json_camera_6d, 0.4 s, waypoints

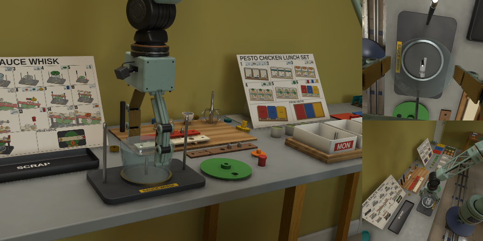R -86 76 1002, -5 96 28, -48 -27 84, 154. Base. Camera 1303, 6 -96 -28
{"arm": {"position": [-0.086, 0.076, 1.002], "rotation": [-0.877, 0.087, -0.472, -0.477, -0.270, 0.836], "gripper": 0.154}, "base": [0.000, 0.000, 0.000]}

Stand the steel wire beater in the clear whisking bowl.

{"arm": {"position": [-0.083, 0.026, 0.987], "rotation": [-0.873, 0.089, -0.480, -0.485, -0.270, 0.832], "gripper": 0.154}, "base": [0.000, 0.000, 0.000]}
